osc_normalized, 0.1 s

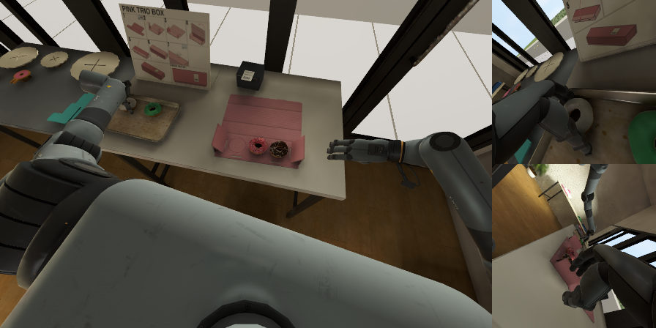R 477 -199 99, 30 37 -88, -26 92 30, 42, tips 16 18 123, 26 76 125, 6 76 124, -15 76 121. L 498 754 23, 1 1 -100, -63 -78 -2, 88, tips 17 6 124, 28 -98 125, 6 -100 125, -13 -40 66. Base. Head 19 64. Camera 108 18 613, 41 14 -90, 32 -95 0

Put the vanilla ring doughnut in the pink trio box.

[0.000, 0.000, 0.000, 0.000, 0.000, 0.000, 0.13, 0.000, 0.000, 0.000, 0.000, 0.000, 0.000, 0.000, 0.000, 0.000, 0.000, 0.000, 0.000, 0.000, 0.000, 0.000, 0.000, 0.000, 0.000, -0.78, 0.000, -0.021, -0.005, -0.001, 0.027, -0.001, 0.000, 0.037, -0.002, 0.000, 0.000, 0.000, 0.000, 0.000, 0.000, 0.000, 0.000]
